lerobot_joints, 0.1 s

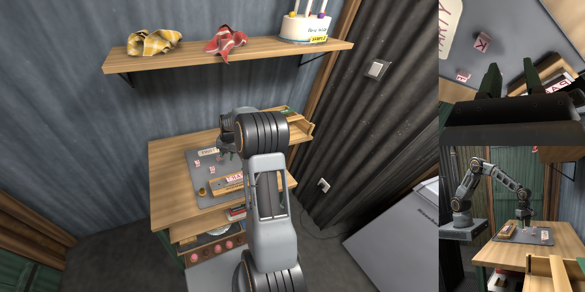R joints 11 32 93 0 54 31, 544 -95 941, 0 0 -100, -67 -75 0, 38. Torso joints 489. Base. Camera 18 138 1523, 69 -25 -67, -34 -94 0
{"j1.pos": 11.1, "j2.pos": 32.4, "j3.pos": 93.5, "j4.pos": -0.1, "j5.pos": 53.8, "j6.pos": 30.8, "grip.pos": 41, "t1.pos": 488.6, "forward.pos": 0.0, "left.pos": 0.0, "turn_left.pos": 0.0}

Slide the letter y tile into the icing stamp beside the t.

{"j1.pos": 11.9, "j2.pos": 40.1, "j3.pos": 80.4, "j4.pos": 0.0, "j5.pos": 59.2, "j6.pos": 11.3, "grip.pos": 41, "t1.pos": 488.6, "forward.pos": 0.1, "left.pos": 0.0, "turn_left.pos": 0.0}
